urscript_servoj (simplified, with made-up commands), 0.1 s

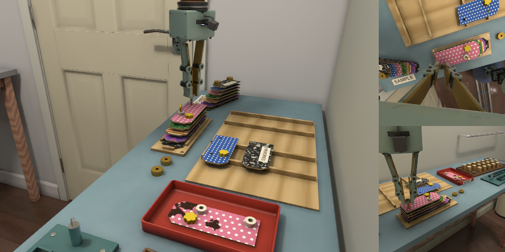R joints -54 37 98 0 45 -102, 498 634 1029, 0 0 -100, -41 -91 0, 18. Torso joints 145. Camera 808 -215 1302, -32 86 -41, 94 35 1
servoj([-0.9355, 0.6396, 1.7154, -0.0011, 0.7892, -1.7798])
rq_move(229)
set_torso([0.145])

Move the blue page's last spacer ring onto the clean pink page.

servoj([-0.9355, 0.6509, 1.7236, -0.0009, 0.7697, -1.7799])
rq_move(233)
